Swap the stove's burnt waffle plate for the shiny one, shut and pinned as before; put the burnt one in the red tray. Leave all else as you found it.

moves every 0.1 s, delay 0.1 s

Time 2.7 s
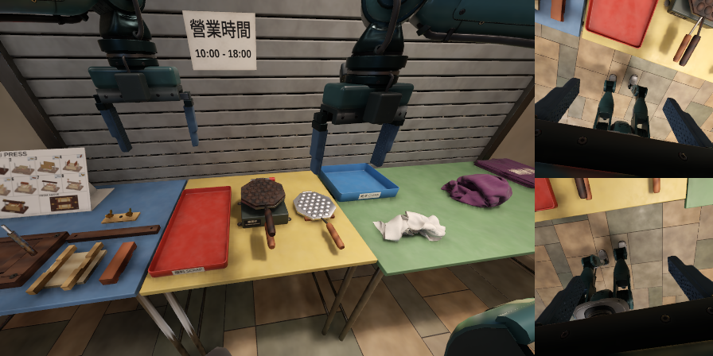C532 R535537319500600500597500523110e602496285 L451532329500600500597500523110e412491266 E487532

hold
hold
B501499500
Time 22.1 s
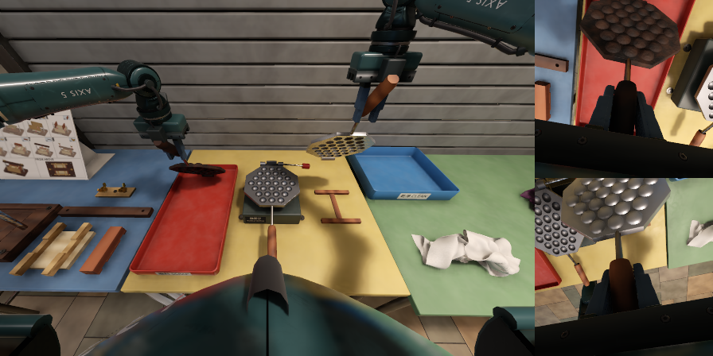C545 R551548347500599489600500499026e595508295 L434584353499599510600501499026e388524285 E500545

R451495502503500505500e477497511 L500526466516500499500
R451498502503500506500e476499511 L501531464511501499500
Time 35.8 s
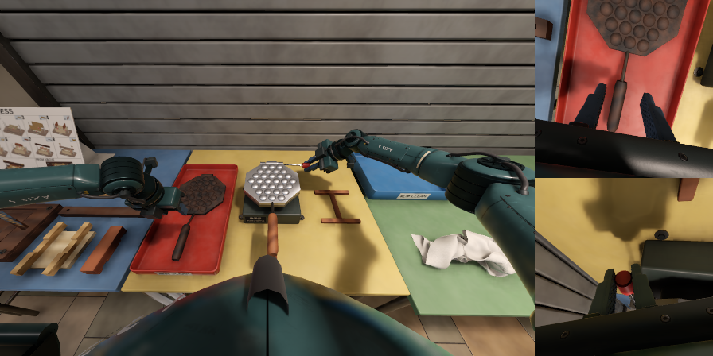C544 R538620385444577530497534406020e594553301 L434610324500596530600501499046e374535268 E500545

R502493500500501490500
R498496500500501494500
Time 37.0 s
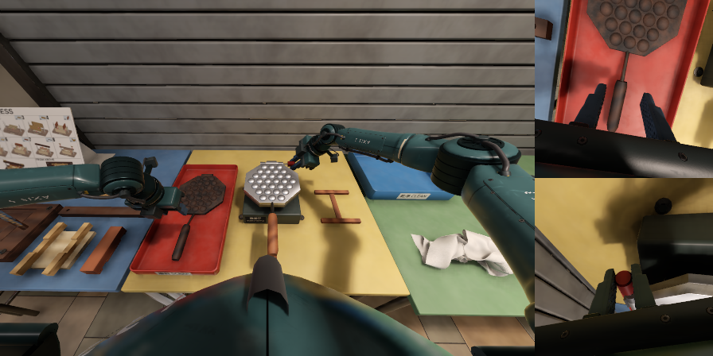C544 R521618385454583531499534406020e584548307 L434610324500596530600501499046e374535268 E500545

R491499502
R495499502
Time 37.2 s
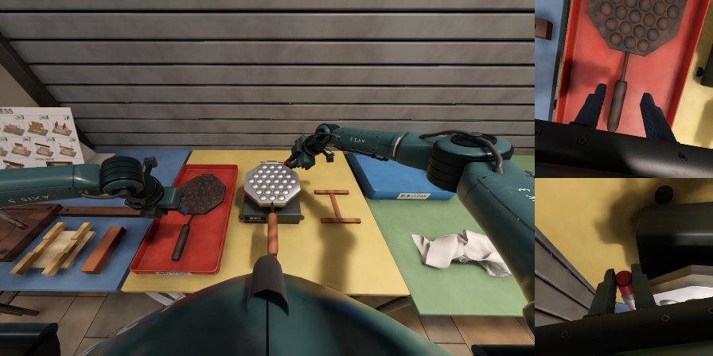C544 R519617385454583530499534406020e582547307 L434609324500596530600501499046e374534268 E500545

R497499502500500501512
hold
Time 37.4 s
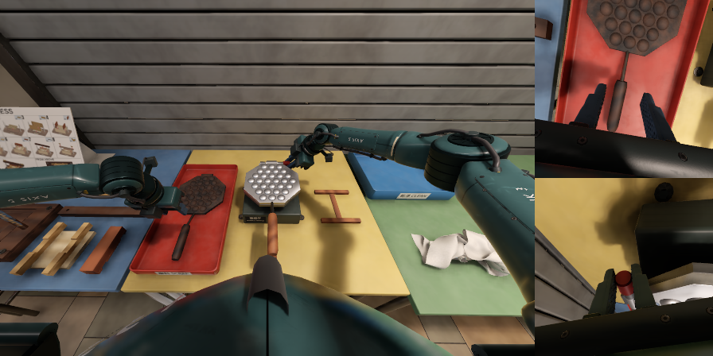C544 R518617385454583530499534406021e582547308 L434609324500595530600501499046e374534268 E500545

hold
hold
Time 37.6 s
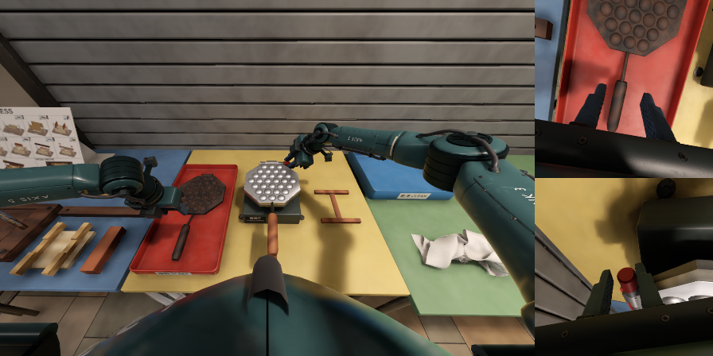C545 R518617386453583530499534406032e582547307 L434609324500596530600501499046e374534268 E500545

hold
hold
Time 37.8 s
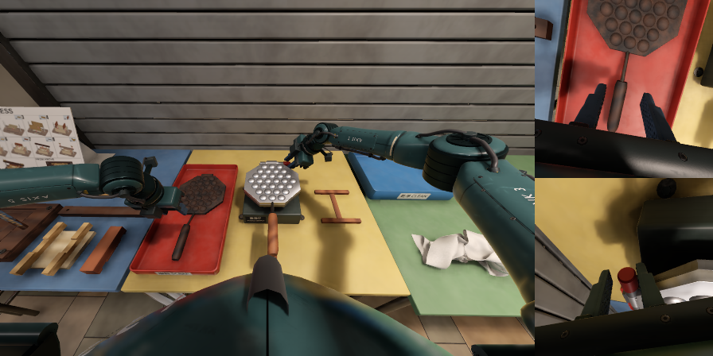C544 R518617386453583530499534406032e582547308 L434609324500596530600501499046e374534268 E500545

R500494497
R501487494500500499500
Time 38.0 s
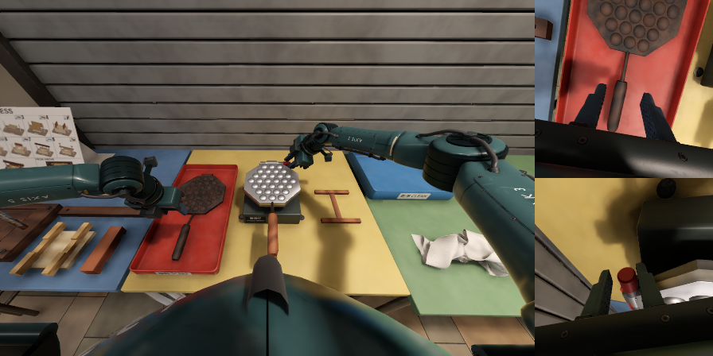C545 R518616385453583530499534406032e582547307 L434609324500596530600501499046e374534268 E500545

R507479491
R515473489
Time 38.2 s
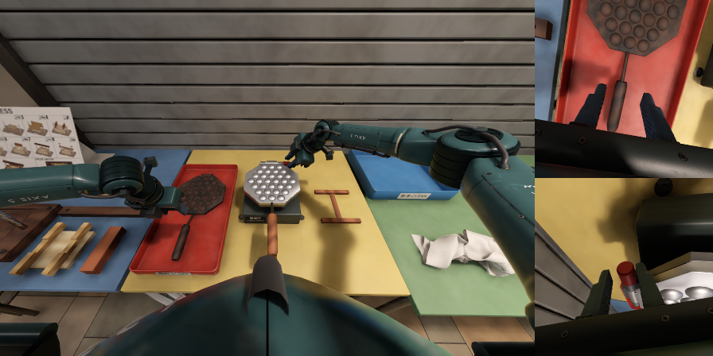C545 R519612383454583531499534406032e585543306 L434609324500596530600501499046e374534268 E500545

R521467490
R524466493
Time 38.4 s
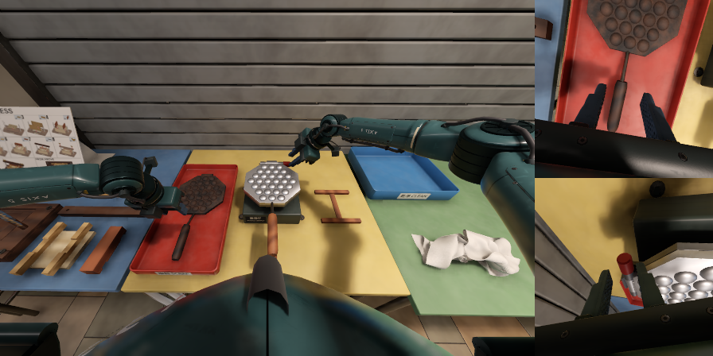C544 R524605381454583531499535406032e591539305 L434609324500595530600501499046e374534268 E500545

R523465496
R520466497
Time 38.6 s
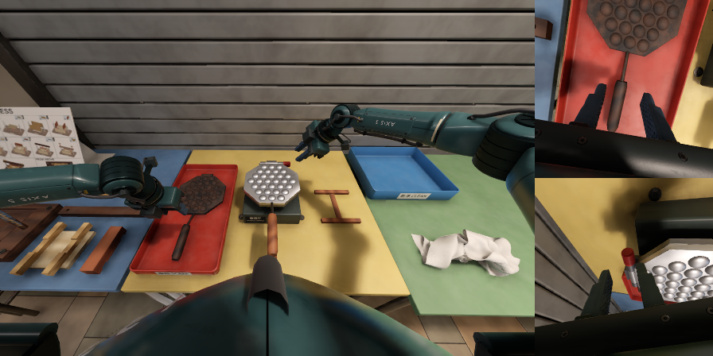C544 R529597380454583531499534406032e596535302 L434609324500596530600501499046e374534268 E500545

R514474498
R509484499
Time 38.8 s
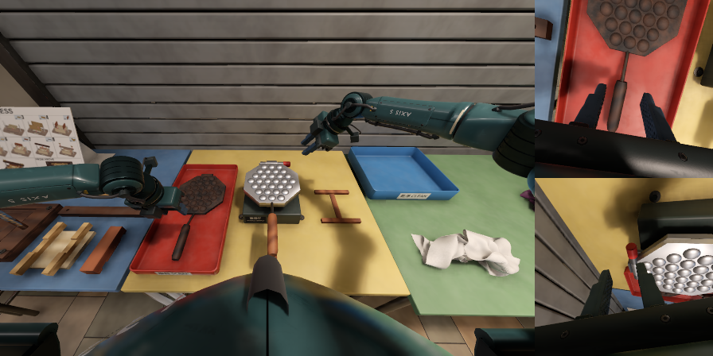C544 R533591380454583531499534406032e599532300 L434609324500596530600501499046e374534268 E500545

R504493499
hold
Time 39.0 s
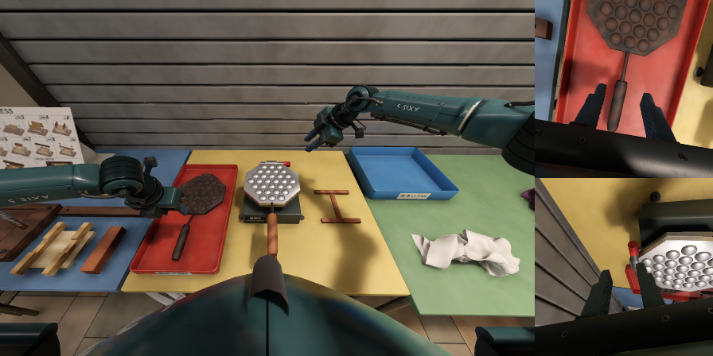C544 R534589380454583531500534406032e600531300 L434609324500596530600501499046e374534268 E500545

hold
hold
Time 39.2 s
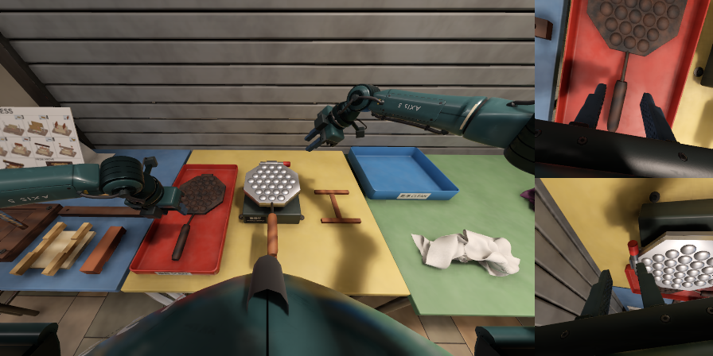C544 R534589380454583530500534406032e600531300 L434609324500596530600501499046e374534268 E500545

hold
hold
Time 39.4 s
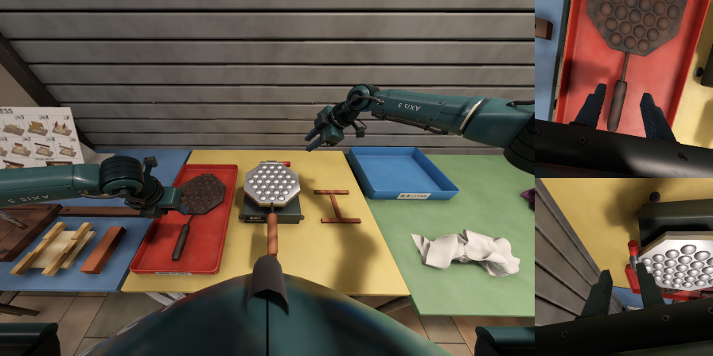C544 R534589380454583530500534406032e600531300 L434609324500596530600501499046e374534268 E500545

hold
hold
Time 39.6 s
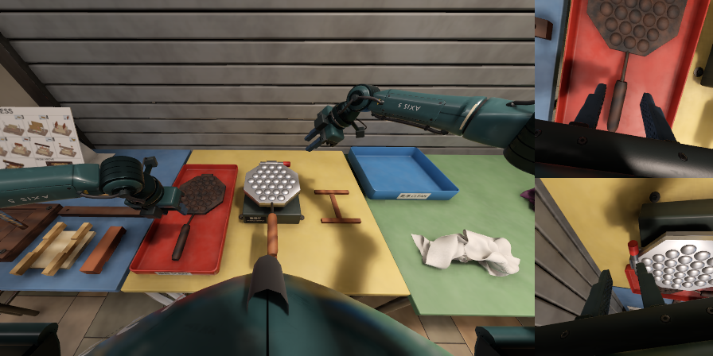C544 R534589380454583530500534406032e600531300 L434609324500596530600501499046e374534268 E500545

hold
hold
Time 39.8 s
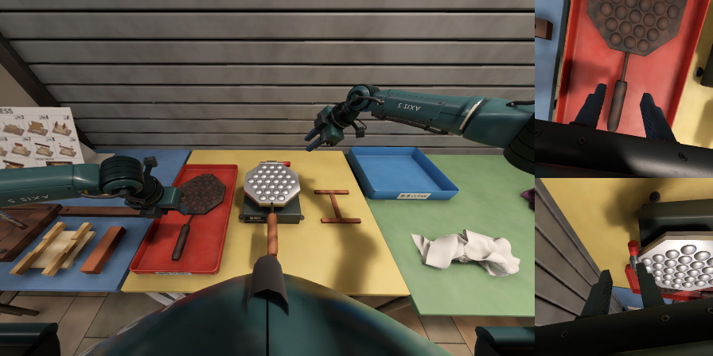C544 R534589380454583530500534406032e599531300 L434609324500596530600501499046e374534268 E500545

done
